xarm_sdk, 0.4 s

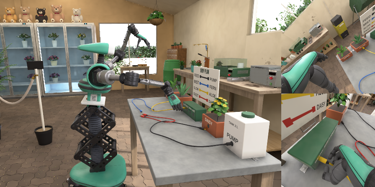R 656 -314 877, 42 21 -88, 9 -98 -18, 12, tips 17 27 107, 17 66 108, 7 43 70, -10 40 65, -21 39 58. L 452 206 1361, 0 0 -100, -100 0 0, 96, tips 15 12 123, 21 -106 124, 4 -106 125, -13 -107 122, -28 -104 102. Base. Camera 150 -1716 1324, 14 97 -21, 99 -14 -2
right.set_servo_cartesian([656.2, -314.3, 877.3, -168.2, -25.4, 0.4])
right.set_gripper_position(108)
right.move_thumb(17.5, 27.4, 107.4)
right.move_index(17.3, 66.5, 107.6)
right.move_middle(6.8, 42.7, 70.3)
right.move_ring(-9.9, 39.9, 64.6)
right.move_little(-21.2, 38.5, 58.2)
left.set_servo_cartesian([452.2, 205.9, 1360.8, -180.0, -0.2, -90.0])
left.set_gripper_position(850)
left.move_thumb(15.0, 12.0, 123.1)
left.move_index(21.1, -105.7, 124.2)
left.move_middle(4.0, -106.2, 125.3)
left.move_ring(-12.6, -106.9, 121.5)
left.move_little(-28.2, -104.4, 102.2)
base.move(0.0, 0.0, 0.0)

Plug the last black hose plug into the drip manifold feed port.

right.set_servo_cartesian([632.4, -315.0, 910.4, -168.2, -25.4, 0.5])
right.set_gripper_position(117)
right.move_thumb(17.3, 26.7, 106.7)
right.move_index(16.8, 67.2, 108.2)
right.move_middle(5.8, 44.0, 74.7)
right.move_ring(-9.9, 39.9, 66.6)
right.move_little(-21.3, 38.8, 59.9)
left.set_servo_cartesian([451.3, 205.7, 1361.3, -179.9, -0.2, -90.0])
base.move(-0.2, -0.1, 0.0)
